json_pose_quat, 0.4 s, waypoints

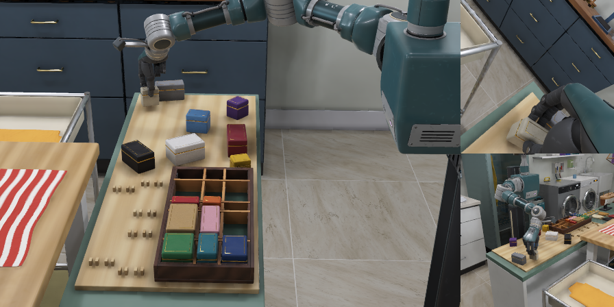R 661 -488 871, 0 0 -100, 32 -95 0, 22, tips 15 26 124, 24 62 126, 6 63 125, -10 42 57, -22 41 52. Base. Camera 411 1326 1647, 1 -88 -47, -100 -2 1
{"arm": {"position": [0.661, -0.488, 0.871], "rotation": [0.002, 0.987, 0.163, -0.003], "gripper": 0.022, "thumb": [0.015, 0.026, 0.124], "index": [0.024, 0.062, 0.126], "middle": [0.006, 0.063, 0.125], "ring": [-0.010, 0.042, 0.057], "little": [-0.022, 0.041, 0.052]}, "base": [0.000, 0.000, 0.000]}

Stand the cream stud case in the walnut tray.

{"arm": {"position": [0.642, -0.447, 0.940], "rotation": [0.001, 0.964, 0.265, -0.003], "gripper": 0.007, "thumb": [0.017, 0.040, 0.120], "index": [0.023, 0.054, 0.123], "middle": [0.006, 0.057, 0.122], "ring": [-0.010, 0.042, 0.056], "little": [-0.022, 0.042, 0.051]}}
